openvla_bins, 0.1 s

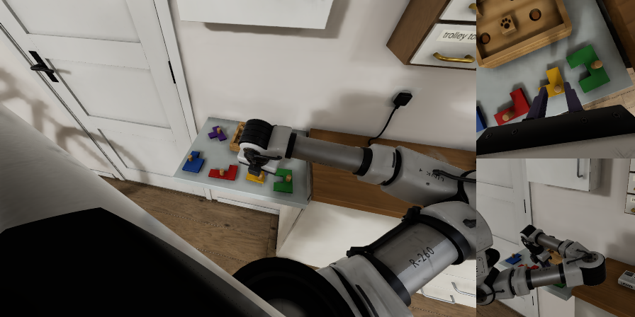R 74 37 590, 15 36 92, 91 31 -28, 32. Camera 522, 0 -67 -75

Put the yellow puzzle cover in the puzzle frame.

129 132 132 128 129 128 74
